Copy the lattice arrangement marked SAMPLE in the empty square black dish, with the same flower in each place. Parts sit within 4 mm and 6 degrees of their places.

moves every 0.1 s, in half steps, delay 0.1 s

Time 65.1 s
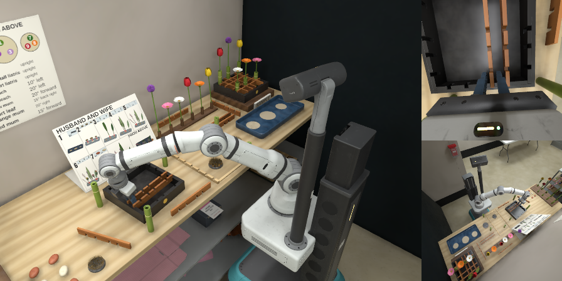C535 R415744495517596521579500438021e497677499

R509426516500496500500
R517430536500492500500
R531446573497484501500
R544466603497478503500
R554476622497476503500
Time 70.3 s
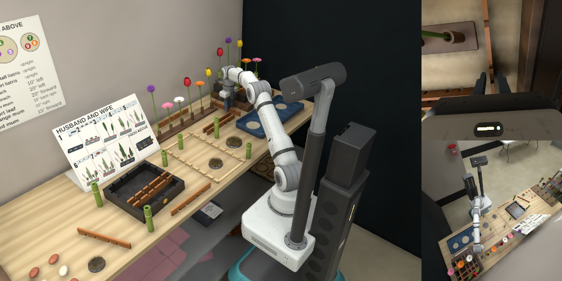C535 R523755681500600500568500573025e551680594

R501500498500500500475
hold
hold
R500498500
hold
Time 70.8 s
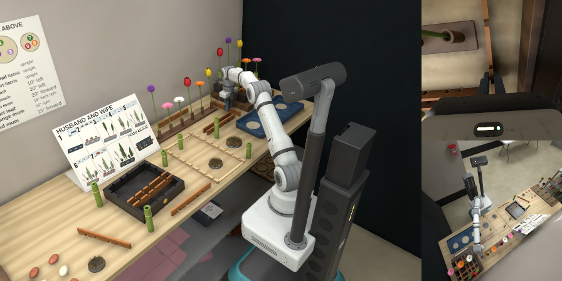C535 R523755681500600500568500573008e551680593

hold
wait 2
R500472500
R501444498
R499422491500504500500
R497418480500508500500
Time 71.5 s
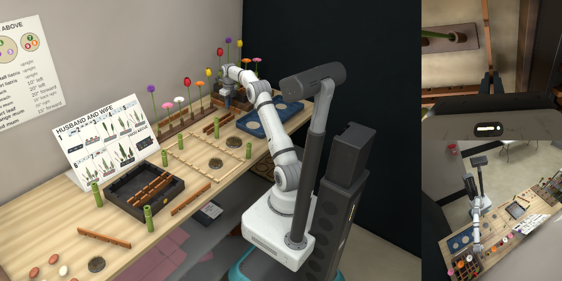C535 R523748681500600500569500573007e551678592

R491420450500520500500
R488428417500532500500
R484436392500542500500
R481442382499546502500
R478446377497548501500
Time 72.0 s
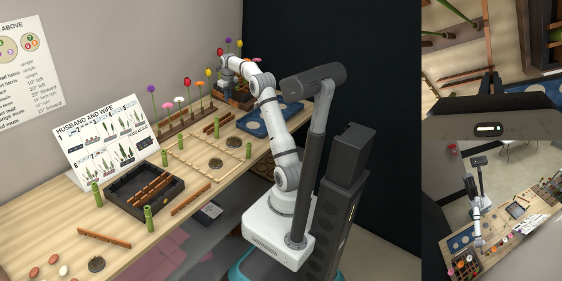C535 R520730663500600501585499553007e553658573

R478446373497550501500
R475448374498550499500
R471450375498550499500
R464456376497548501500
R456464376499548502500
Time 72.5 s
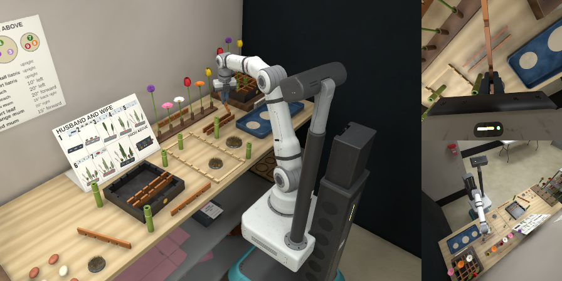C535 R512715628500600501600500508007e558643547

R449470377499546502500
R439474380498546499500
R431482384497544501500
R425488384497542501500
R422492387499542502500
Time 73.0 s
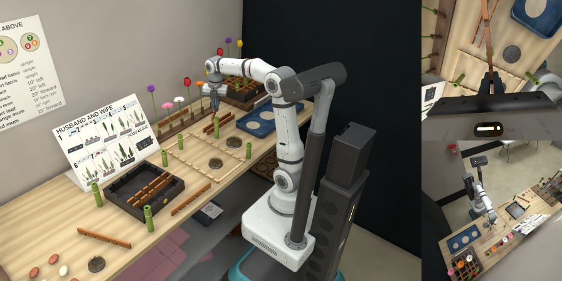C535 R497710597500600501595500468007e561638530

R419494388498540499500
R417496389497540501500
R417496389497540501500
R416496391499540502500
R414498392500538500500
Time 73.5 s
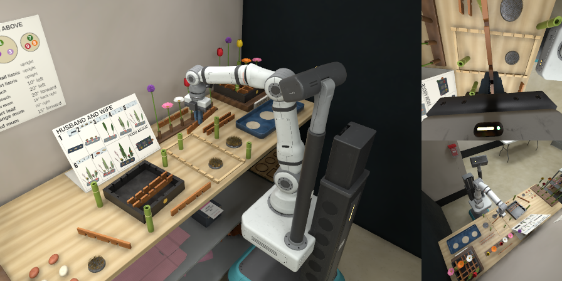C535 R477708569501600501578500437007e558637524

R410502395500534500500
R404508400498528499500
R398516406497520501500
R393522414500512500500
R387530423500502500500
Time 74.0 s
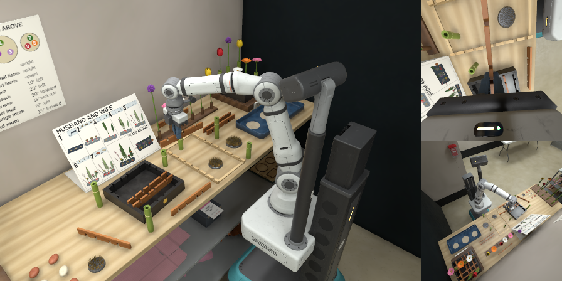C535 R455710546502600501562500422007e542642522

R384536433500494500500
R380544444500486500500
R377548451502480501500
R376552455502478501500
R380554456500476500500
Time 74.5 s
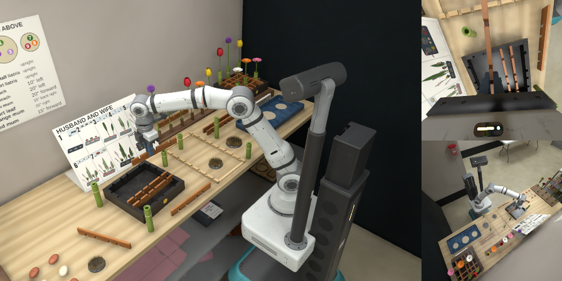C535 R423722530503600503570500429007e514657519

R398566465500478500500
R420576473500482500500
R452568485
R479554494
R496530499
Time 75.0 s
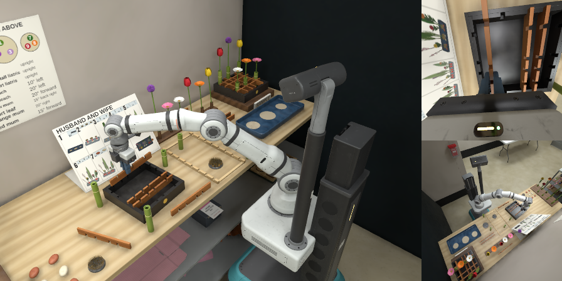C535 R406738524503600503578500438007e497674517

hold
hold
hold
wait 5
R500508500503498499500
R501518498503498497500
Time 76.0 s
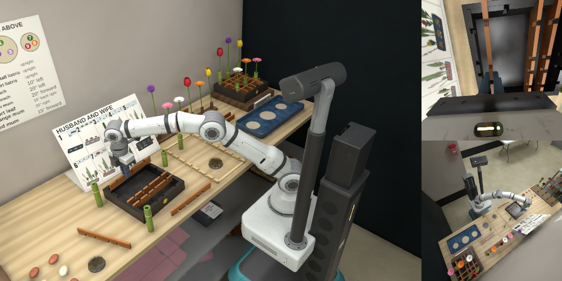C535 R406739524503600504579500438007e497674517

R497520501503498497500
R495516502503500499500
R497508497
R502506490
R498506495
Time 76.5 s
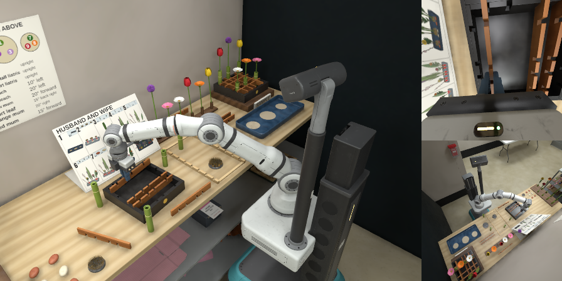C535 R406743523504600506579501438007e496676516

R496508501
R498512499
R504512495
R503514497497500501500
R499516502495500502500
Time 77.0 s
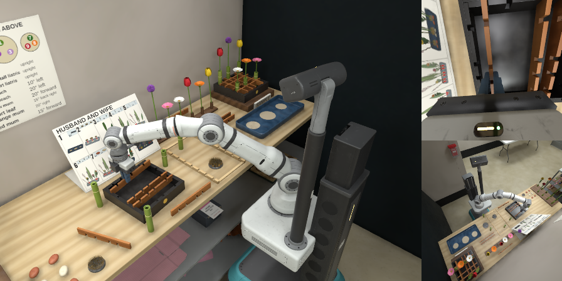C535 R406745523503600505579501438007e496676516

R499516502495500502500
R500514500494500504500
hold
R502506501
hold
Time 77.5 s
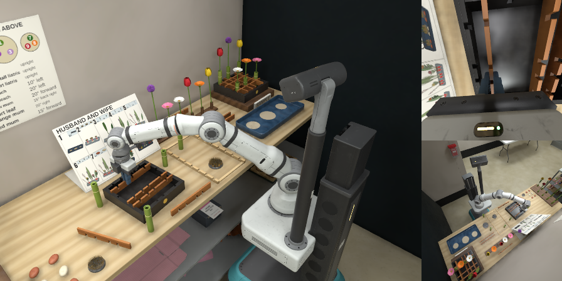C535 R406748523501600501579500439007e497675517

hold
R500504500501500498514
hold
hold
hold
hold
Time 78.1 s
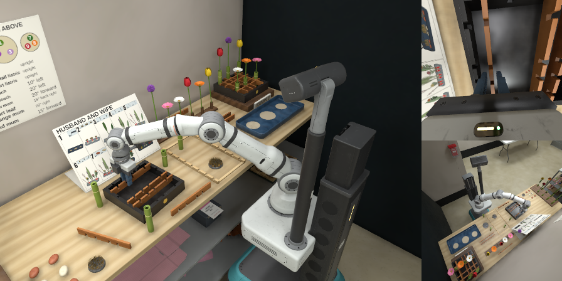C535 R406748523502600501579500439021e497675517

hold
hold
R502474501
R500446500500498500523
R499424497502492501500
R494424494505480498500
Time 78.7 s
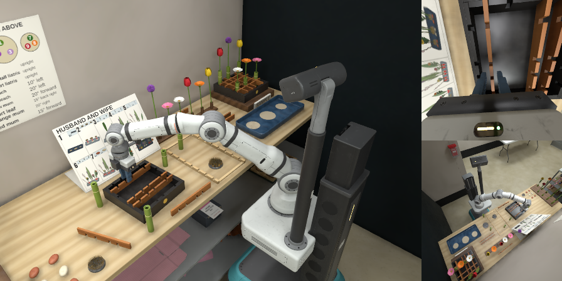C535 R405739523501600502580500440033e497674517

R488438487511458493500
R479458482516438491500
R475474480520430492500
R473480480521428495500
R473482480522426499500
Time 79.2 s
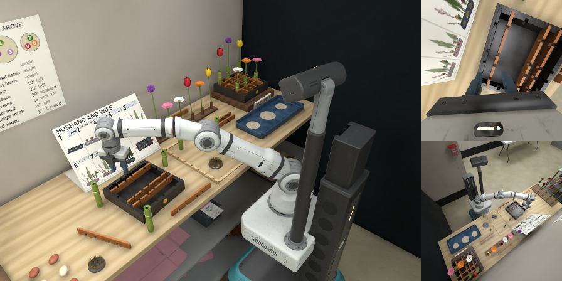C535 R399728518501598519600500494044e491683511

R470482476521426501500
R470478478522428504500
R468480478521428506500
R468480478520428509500
R467478473519426513500
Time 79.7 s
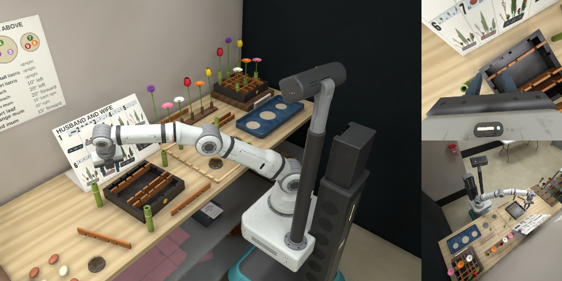C535 R391723513479593530583500556044e495679505

R465478473516426514500
R466478471514428516500
R467478469513428517500
R467478467510428519500
R467478467508428520500
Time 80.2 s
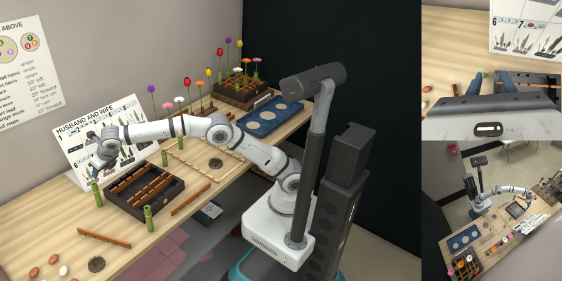C535 R383718505453586520538500592044e504667504

R469484469505430521500
R477502475502444518500
R485522484500464511500
R493522491499482504500
R498510495499494502500
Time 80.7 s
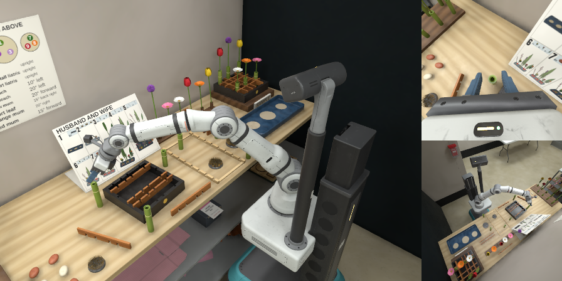C535 R378720500439579498497500600044e507664508

hold
hold
hold
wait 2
R499518502
R499536504
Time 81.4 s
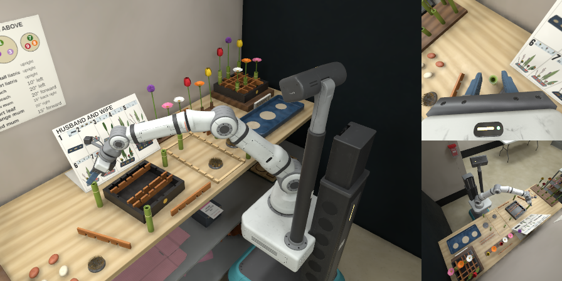C535 R378721500438579498497500600044e507664508

R499548504
R499546502
R500540500
R500534500
R502520501
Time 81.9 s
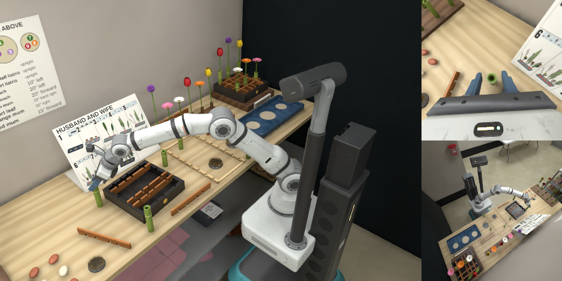C535 R378731500438579498497500600044e505666508

R502508501
hold
R500498500500500500460
R500500500500500500460
R500500500500500500460
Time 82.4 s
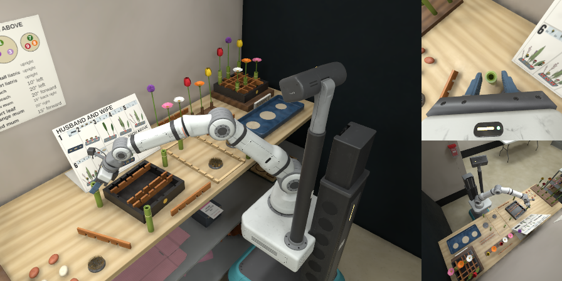C535 R378733500438579498497500600044e505666508

R500500500500500500460
hold
hold
hold
hold
R500472500
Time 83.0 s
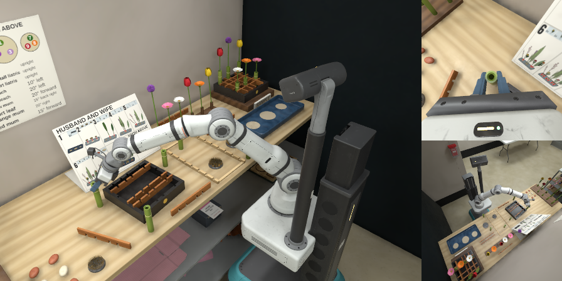C535 R378733500438579498497500600022e505666508

R502444501
R510424508
R520422520
R543426545
R560438562
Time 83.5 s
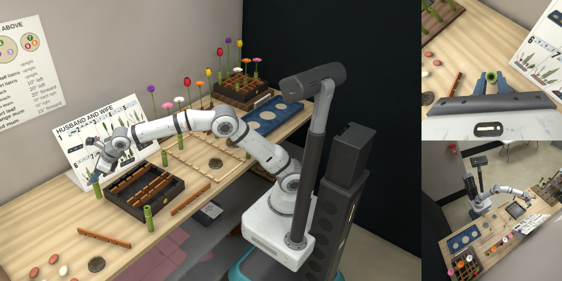C535 R381718503438579498497500600022e511660510

R553474553
R533510533
R512522513
R504508506
hold
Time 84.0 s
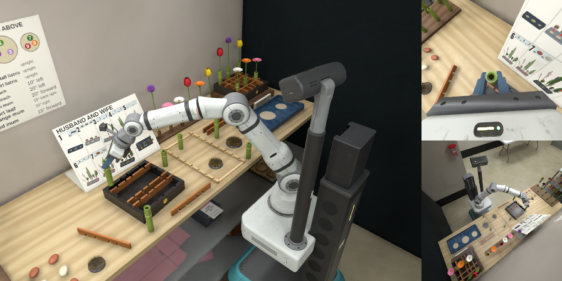C535 R390714513438579498497500600022e518654513

hold
hold
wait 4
R500508500
R500518500
R500520500
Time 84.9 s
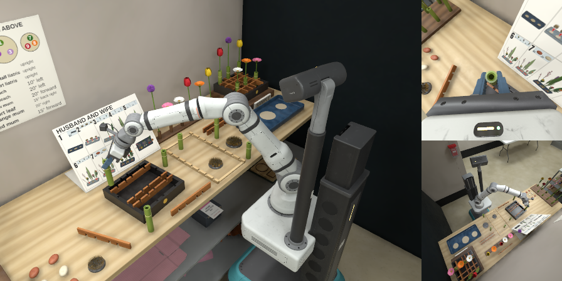C535 R390716513438579498497500600022e518654513

R500516500
R502516501
R500520500
R500518500
R500514500
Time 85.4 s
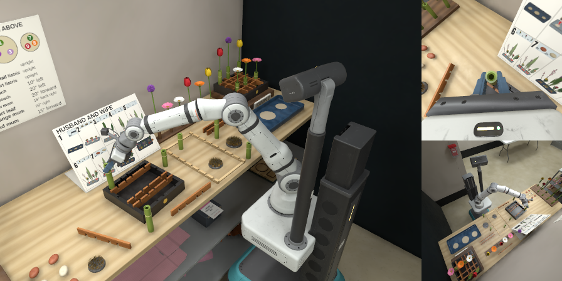C535 R390721513438579498497500600022e517655513

R500508500
hold
hold
hold
R501518498
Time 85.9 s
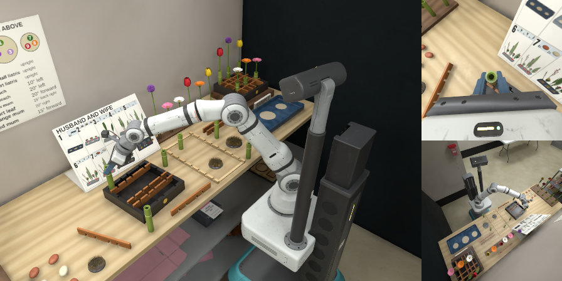C535 R390722513438579498497500600022e517655513

R501536498
R501542498
R500530500
R502518501
R500510500500500500514
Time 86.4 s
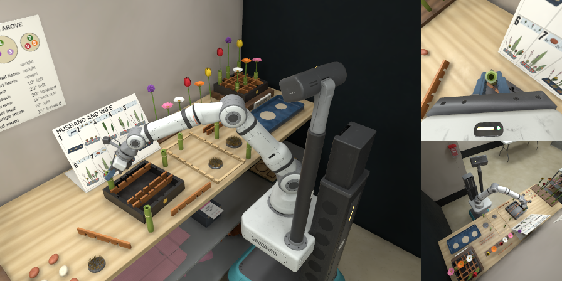C535 R390730512438579498497500600022e515656513

hold
hold
R500502500
hold
hold
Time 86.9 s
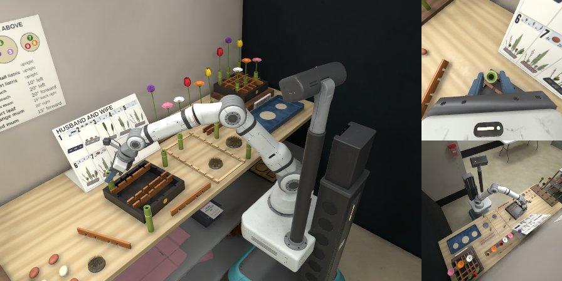C535 R390731512438579498497500600036e515656513

hold
hold
hold
R500474500
R502446501
R506426506499500502500
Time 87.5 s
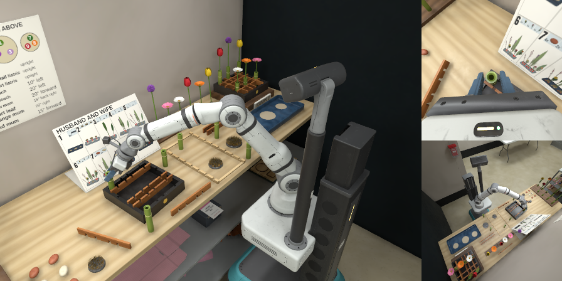C535 R390724513438579498497500600036e516655513

R514428520499502502500
R534450553499506502500
R555474582501508504500
R569494604500510506500
R571500609500512506500
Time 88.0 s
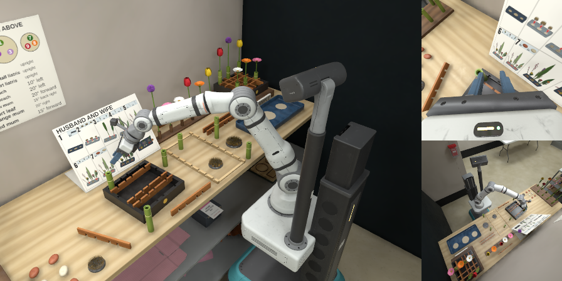C535 R400715528436577501502500600036e528648518

R572504611500514506500
R573504609501512504500
R573504609502512505500
R573504609502512505500
R572504611502512505500
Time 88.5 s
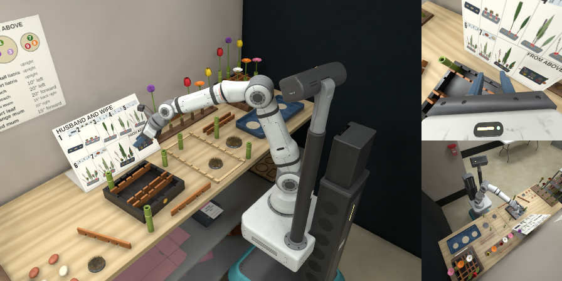C535 R419716556432573508513500599036e543642524

R574502612501512504500
R574504612502514505500
R575504610502514507500
R573504609502512505500
R572504611502512505500
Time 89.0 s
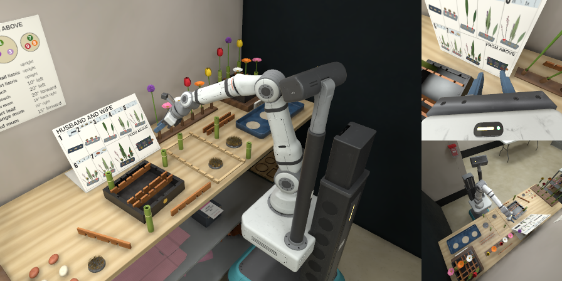C535 R438716584429569516523501597036e552639529

R572504611502512505500
R575504610502512505500
R575504610502514505500
R573504609502514505500
R573504609502512505500
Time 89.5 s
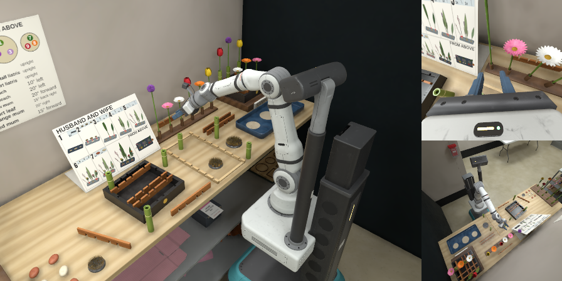C535 R457717613428565525534501594036e556640536

R574504612504512506500
R575504610504512506500
R573502609502514505500
R571502609502514505500
R563502603502512505500
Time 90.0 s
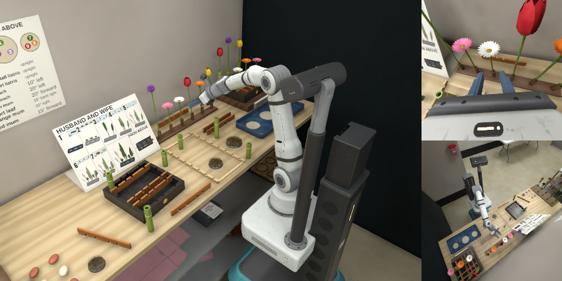C535 R476718641428561534543501590036e558643547

R532502582503508503500
R499502555
R486500527502502501500
R492500510
hold
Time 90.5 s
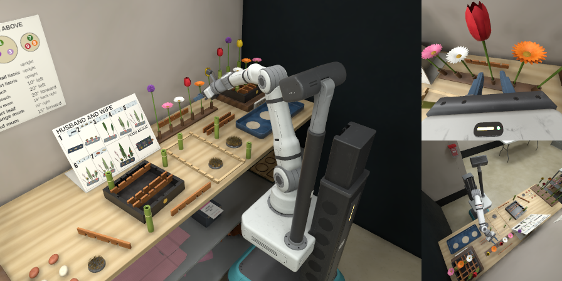C535 R478719654428559538547500588036e557646555

hold
hold
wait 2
R485500507
R469500514
R459502519
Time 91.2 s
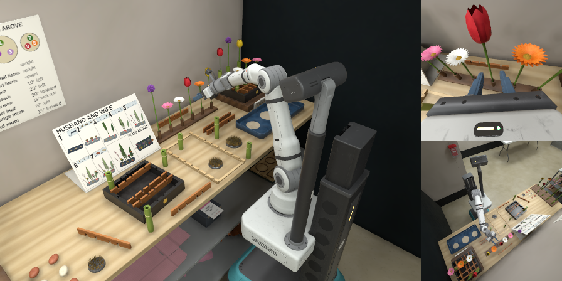C535 R475719655428559538547500588036e555647556

R459500519
R466498517
R473500516
R485498507
hold
